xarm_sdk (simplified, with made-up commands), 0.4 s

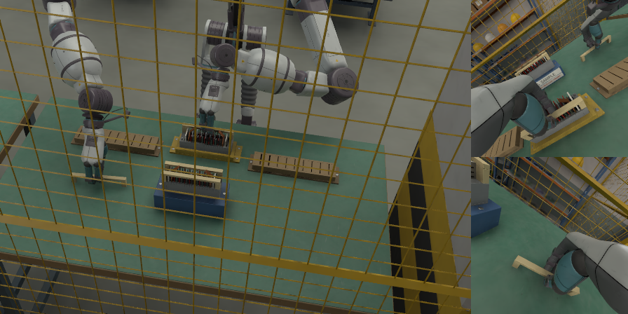R 825 -328 39, 5 0 -100, 100 2 5, 7, tips 19 41 153, 30 68 154, 7 69 154. L 576 -6 100, 5 -1 -100, -100 2 -5, 7, tips 22 -44 153, 31 -71 154, 6 -71 154. Base. Camera 2002 209 1420, -70 -5 -71, -14 99 6
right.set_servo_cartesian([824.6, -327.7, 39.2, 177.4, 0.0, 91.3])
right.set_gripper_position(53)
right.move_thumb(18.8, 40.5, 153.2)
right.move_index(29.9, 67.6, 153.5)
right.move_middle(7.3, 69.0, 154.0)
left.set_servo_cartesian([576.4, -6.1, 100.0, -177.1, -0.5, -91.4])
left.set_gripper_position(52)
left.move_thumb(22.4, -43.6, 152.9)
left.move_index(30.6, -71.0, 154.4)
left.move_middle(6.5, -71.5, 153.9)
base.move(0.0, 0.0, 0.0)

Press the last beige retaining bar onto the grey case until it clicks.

right.set_servo_cartesian([824.5, -327.9, 38.8, 177.4, 0.0, 91.2])
right.set_gripper_position(0)
right.move_thumb(26.3, 81.4, 134.7)
right.move_index(28.9, 47.3, 144.3)
right.move_middle(6.8, 52.2, 145.0)
left.set_servo_cartesian([576.4, -6.4, 88.6, -177.5, -0.7, -91.4])
left.set_gripper_position(0)
left.move_thumb(28.5, -81.7, 134.8)
left.move_index(28.7, -42.9, 140.5)
left.move_middle(6.8, -57.9, 147.1)
